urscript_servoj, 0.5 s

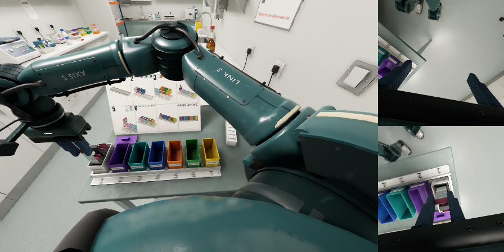R joints 106 -4 -103 72 -71 82 -76, 452 95 151, 1 1 -100, 51 86 1, 25. L joints -16 122 45 128 129 -89 55, 299 249 277, 0 0 -100, 0 100 0, 110. Torso joints 446. Base. Head -34 45. Camera 96 -46 467, 59 -40 -70, -57 -82 0
servoj([1.8510, -0.0739, -1.7901, 1.2576, -1.2307, 1.4271, -1.3271]) # right
rq_move(196) # right
servoj([-0.2862, 2.1241, 0.7867, 2.2304, 2.2525, -1.5603, 0.9551]) # left
rq_move(0) # left
set_torso([0.446])
set_base([0.000, 0.000, 0.0000])
set_head([-0.6010, 0.7781])

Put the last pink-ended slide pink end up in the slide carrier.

servoj([1.8062, -0.0886, -1.8257, 1.2606, -1.2653, 1.3931, -1.3139]) # right
rq_move(203) # right
set_base([0.000, 0.000, -0.0001])
